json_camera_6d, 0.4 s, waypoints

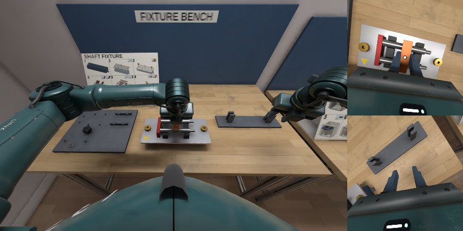R 398 6 467, 17 37 91, 92 28 -28, 38. L 10 19 511, 0 37 93, 100 1 -1, 23. Base. Head 0 46. Camera 491, 0 -70 -72
{"right": {"position": [0.398, 0.006, 0.467], "rotation": [0.360, -0.886, 0.291, 0.917, 0.280, -0.284], "gripper": 0.038}, "left": {"position": [0.010, 0.019, 0.511], "rotation": [0.011, -0.928, 0.372, 1.000, 0.009, -0.007], "gripper": 0.023}, "base": [0.000, 0.000, 0.000], "head": [0.000, 0.798]}

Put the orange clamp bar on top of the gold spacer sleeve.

{"right": {"position": [0.398, 0.006, 0.467], "rotation": [0.360, -0.886, 0.291, 0.917, 0.280, -0.284], "gripper": 0.038}, "left": {"position": [0.010, 0.026, 0.518], "rotation": [0.011, -0.928, 0.372, 1.000, 0.009, -0.007], "gripper": 0.000}, "base": [0.000, 0.000, 0.000], "head": [0.002, 0.797]}
